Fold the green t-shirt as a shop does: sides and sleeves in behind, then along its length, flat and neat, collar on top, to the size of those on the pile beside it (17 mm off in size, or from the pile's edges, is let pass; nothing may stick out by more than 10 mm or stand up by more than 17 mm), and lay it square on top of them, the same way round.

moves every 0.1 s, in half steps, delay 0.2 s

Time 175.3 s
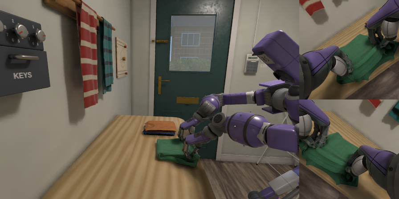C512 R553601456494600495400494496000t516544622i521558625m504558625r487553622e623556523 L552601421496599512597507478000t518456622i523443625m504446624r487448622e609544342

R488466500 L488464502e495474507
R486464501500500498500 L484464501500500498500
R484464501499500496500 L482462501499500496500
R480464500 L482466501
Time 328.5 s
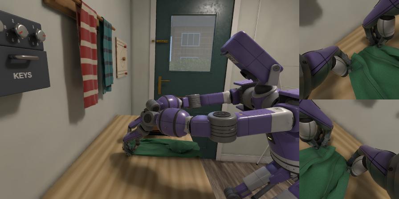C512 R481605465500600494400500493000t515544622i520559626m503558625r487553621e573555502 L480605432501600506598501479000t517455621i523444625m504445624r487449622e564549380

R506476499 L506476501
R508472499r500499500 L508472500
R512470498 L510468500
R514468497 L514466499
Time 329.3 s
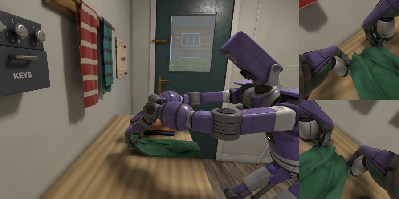C512 R484595464500600494400500493000t515544622i520559626m503557625r487552621e574551507 L483595432501600506598501479000t517455621i523444625m504446624r487449622e564544375

R524478497 L524478497
R520482500 L520482498500500500500
R516488499 L514488499
R510490500 L510492500
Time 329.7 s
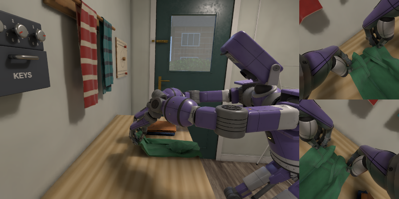C512 R490589464500600494400500493000t515544622i520559626m503557625r487552621e575550513 L489589432501600506598500479000t517455621i523444625m504446624r487449622e565540370

hold
hold
hold
hold
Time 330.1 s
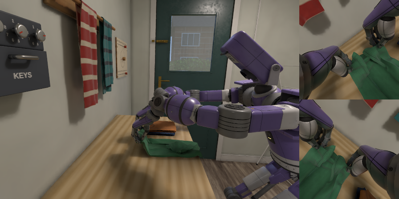C512 R492587464500600494400500493000t515544622i520559626m503557625r487552621e576549514 L491587432501600506598500480000t517455621i523444625m504446624r487449622e566539368

hold
R504498499 L504496499
R508492499 L508492500
R514486499 L514486499
R520480500 L520480500
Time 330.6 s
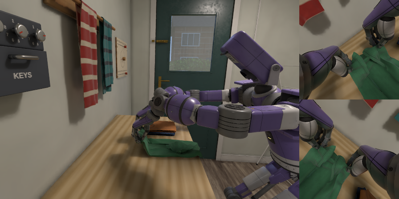C512 R493587464501600494400500493000t515544622i520559626m503557625r487552621e576549514 L491587432501600506598500479000t517455621i523444625m504446624r487449622e566539368

R527474501e508482523 L526472499
R532468498e508480523 L532468498
R538464499 L538464499
R540466498 L540464498
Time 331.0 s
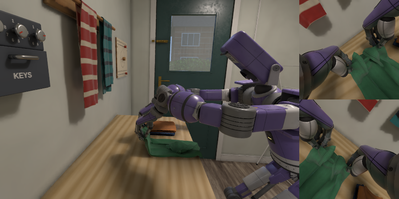C512 R497582464500600494400500493000t515544622i520559626m503557625r487552621e577547518 L496582431501600506598500480000t517455621i523444625m504446624r487449622e567537365

R542464498 L542464498
R544464498 L544466498e510476480
R544468498 L544468498e512474477
R542470498 L542470498
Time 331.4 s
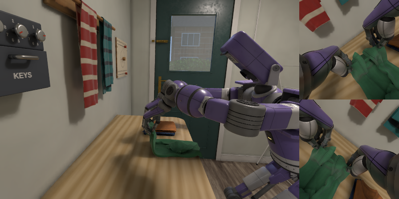C512 R506575463500600494400499493000t515544622i520559626m503557625r487552621e580544523 L505575431501600506598501480000t517455621i523444625m504446624r487449622e569533359

R540476498 L540476498
R534470498 L535470500
R530482498e508486511 L532482498
R524488499e505486507 L524488497
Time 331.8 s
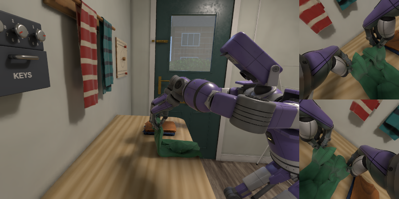C512 R515568463500600494400499493000t515544622i520559626m503557625r487552621e582542527 L514568431501600506598501480000t517455621i523444625m504446624r487449622e571529355

R516492499 L516492499
R510496500 L510496500
L504494501
R502498500
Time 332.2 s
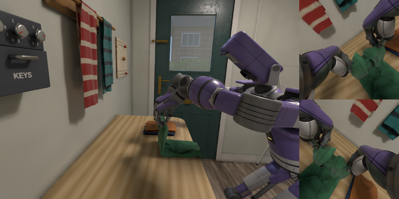C512 R519566463500600494400500493000t515544622i520559626m503557625r487552621e583540529 L518566430501600506598500479000t517455621i523444625m504446624r487449622e573527353

hold
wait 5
R498500500 L498500500
R494500501 L496500499 B498500500
R492500500 L492500500 B496500500
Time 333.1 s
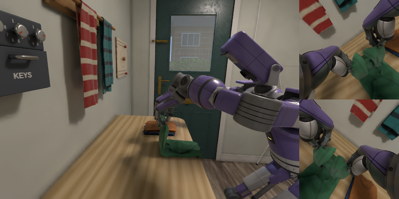C512 R520566463500600494400500493000t515544622i520559626m503557625r487552621e583540529 L519566430501600506598500479000t517455621i523444625m504446624r487449622e573527353

R490500500 L490500500 B494500500
R486500501 L486500503 B493500500
R482500503 L482500501 B491500500
R480500502 L480500502 B490500500
